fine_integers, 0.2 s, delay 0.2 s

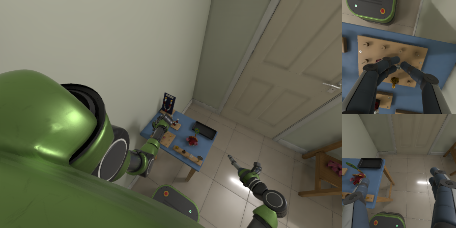R 465 -189 275, 76 11 -64, 14 -99 0, 126, tips 0 -75 146, 12 74 147, -12 74 147. L 437 373 46, -9 -5 -99, -9 99 -4, 4, tips 0 12 145, 12 -6 146, -12 -11 147. Base. Head 32 56. Camera 93 39 1024, 47 30 -83, 54 -84 0
46524,-18888,27529,-27868,-2022,-12993,12610,0,-7486,14559,1151,7367,14673,-1151,7366,14673,43739,37292,4565,1348,-30462,730,361,0,1179,14549,1151,-634,14580,-1152,-1149,14690,0,0,0,5671,9717

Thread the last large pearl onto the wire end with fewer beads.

46515,-18897,27527,-27861,-2020,-13003,12610,0,-7483,14560,1151,7360,14675,-1151,7361,14675,43736,37259,5700,1346,-30452,735,12,0,990,14493,1152,-606,14571,-1151,-823,14587,1,-25,0,5658,9716
